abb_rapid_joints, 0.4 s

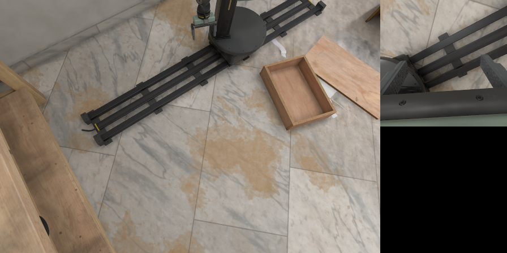R joints 118 54 -37 120 83 42 46, -310 -260 507, 7 -22 -97, -99 -9 -5, 110. Torso joints 272. Base. Camera -533 -1158 1586, 6 32 -95, 99 -13 3
MoveAbsJ [118.2,53.6,-37.3,120.3,82.6,42.0,46.3], vmax, fine, tool0;
g_MoveTo 110.0;
Set_torso [272.4];
Set_base [0.0,0.0,0.0];

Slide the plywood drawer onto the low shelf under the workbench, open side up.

MoveAbsJ [117.4,53.8,-37.3,120.1,81.6,41.7,45.6], vmax, fine, tool0;
